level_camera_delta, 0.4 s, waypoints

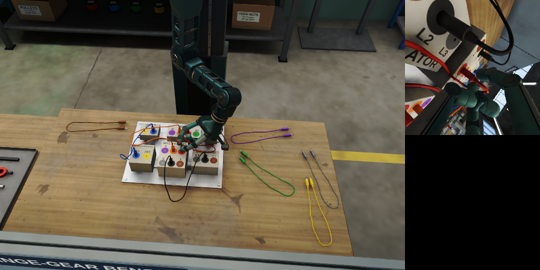R -68 917 701, -81 45 -38, -41 -89 -17, 25, tips 0 30 106, 14 8 152, -14 8 152. Base. Camera 1866, 0 77 63, 100 0 0

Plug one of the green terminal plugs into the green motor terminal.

R550465519498496490499t500500500i499500500m500500500 B500500500
